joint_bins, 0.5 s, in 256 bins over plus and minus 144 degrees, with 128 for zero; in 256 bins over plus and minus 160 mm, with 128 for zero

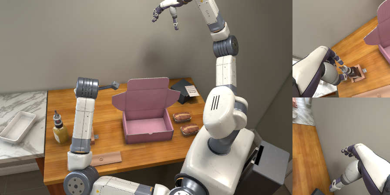R joints 141 51 -86 69 -87 107 -161, 495 -381 1355, 0 0 -100, 100 0 0, 96, tips 15 -12 123, 21 106 124, 4 106 125, -13 107 122, -28 104 102. L joints 83 19 -40 90 65 -103 16, 581 60 1126, 0 0 -100, -77 64 0, 14, tips 15 -26 124, 15 -68 125, 6 -43 74, -9 -40 66, -21 -39 60. Torso joints 615. Base. Camera 60 585 1900, 32 -64 -70, -85 -52 9

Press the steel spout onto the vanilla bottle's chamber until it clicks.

128 128 128 128 128 128 128 255 128 128 128 128 128 128 128 128 128 128 128 128 128 128 128 129 128 127 128 129 128 129 37 128 128 128 128 128 128 128 128 128 128 128 128 128 128 128 127 128 128 128
